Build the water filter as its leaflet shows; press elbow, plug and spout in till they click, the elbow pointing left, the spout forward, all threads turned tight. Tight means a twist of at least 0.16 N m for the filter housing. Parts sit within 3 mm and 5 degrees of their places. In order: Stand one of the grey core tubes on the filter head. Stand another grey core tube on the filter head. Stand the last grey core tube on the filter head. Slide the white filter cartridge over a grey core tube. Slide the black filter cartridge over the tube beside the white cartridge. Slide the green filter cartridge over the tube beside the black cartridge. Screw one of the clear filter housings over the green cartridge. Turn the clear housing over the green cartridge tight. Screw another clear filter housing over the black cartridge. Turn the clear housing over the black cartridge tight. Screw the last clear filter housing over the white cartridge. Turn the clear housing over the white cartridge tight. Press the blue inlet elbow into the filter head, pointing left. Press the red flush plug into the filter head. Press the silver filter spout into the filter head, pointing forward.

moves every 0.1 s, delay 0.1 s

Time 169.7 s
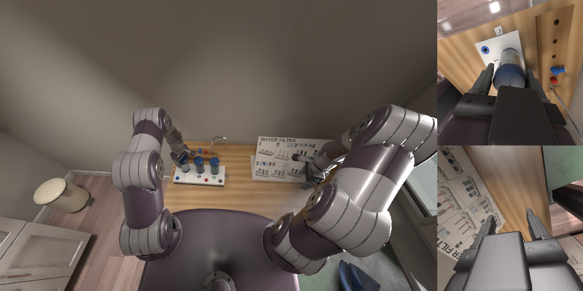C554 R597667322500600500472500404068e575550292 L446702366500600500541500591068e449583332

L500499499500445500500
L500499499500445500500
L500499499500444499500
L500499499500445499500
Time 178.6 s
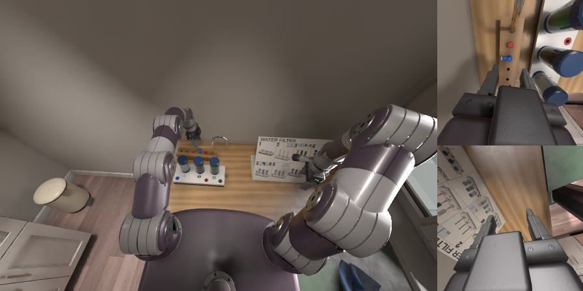C554 R597667321500600500472500404068e575550291 L467697397518598497486499401048e455604341

L500522501501493497500
L499515499
L499509499
L500506499
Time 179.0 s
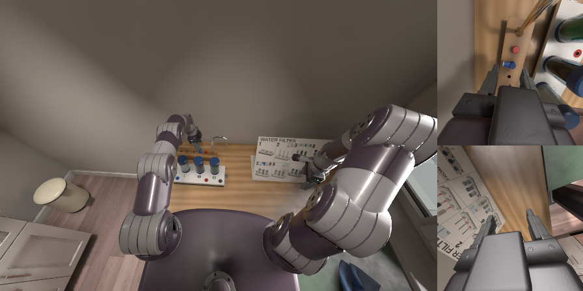C554 R597667321500600500472500404068e575550291 L468706398521598498494500400048e455610342

L500503499
hold
hold
L499499499
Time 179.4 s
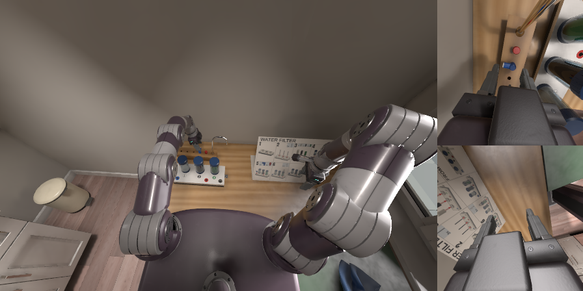C554 R597667321500600500472500404068e575550292 L468707398521598499494500400048e455611342

hold
L499503499
L500511498500502500500
L500519498
L500523498500502500500
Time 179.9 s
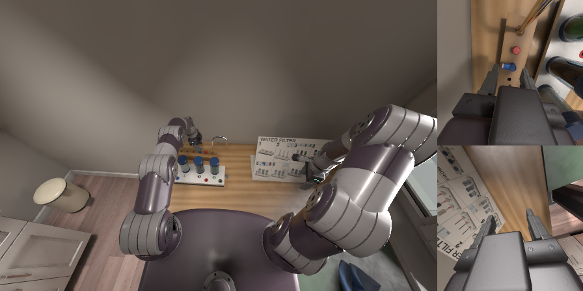C554 R597667321500600500472500404068e575550292 L468711398521598498492500400048e455613342

L499522499
L499518499
L500511499
L500505498
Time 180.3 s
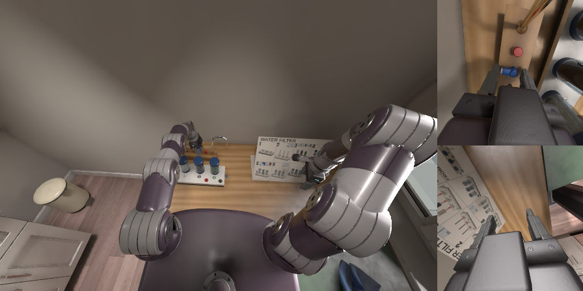C554 R597667321500600500472500404068e575550291 L468720398521598497491499400048e455625341

hold
hold
L499499499501500500460
L500499499500500500460
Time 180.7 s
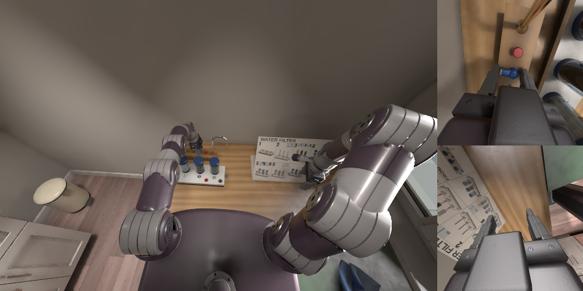C554 R597667321500600500472500404068e575550292 L468720398521598498491500400048e455625341

L500499499500500500460
hold
hold
hold
